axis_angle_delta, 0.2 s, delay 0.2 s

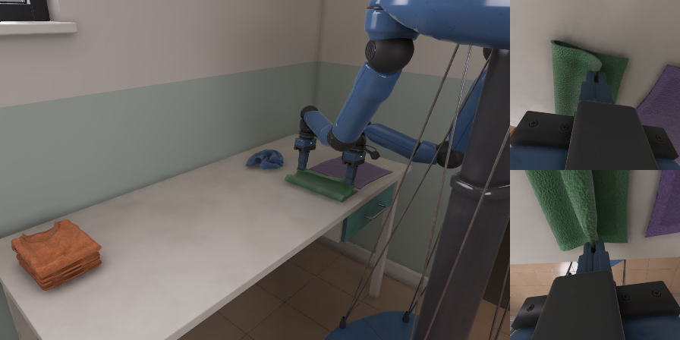R 377 49 862, -6 12 -99, 44 -89 -14, 4. L 582 148 861, -6 12 -99, 43 -89 -14, 4. Base. Camera -706 913 1484, 84 -36 -40, -38 -92 2

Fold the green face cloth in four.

right position: 0.0 -0.1 0.0; rotation: 0.78 0.61 -0.10 0.2; gripper: 0.0
left position: 0.1 -0.1 0.0; rotation: 0.72 0.29 -0.63 0.1; gripper: 0.3
base: 0.0 0.0 0.0
